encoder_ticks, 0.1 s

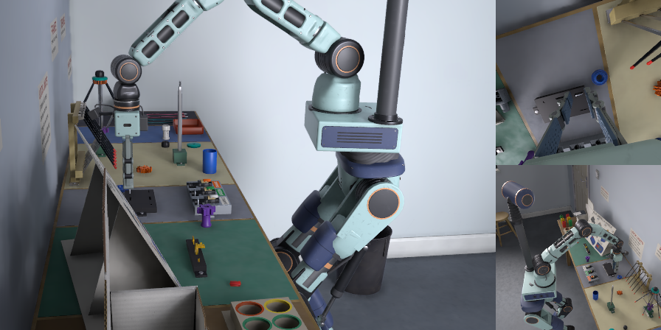R joints -16 52 3 81 -3 46 11, 583 184 793, 0 0 -100, 16 -99 0, 31. Torso joints 323. Base. Camera 346 1745 1322, -4 -95 -30, -100 3 4
1861,2645,2083,2974,2010,2575,2176,31,323,0,0,2048

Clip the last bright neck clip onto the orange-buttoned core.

1862,2648,2083,2973,2010,2572,2176,31,323,0,0,2048
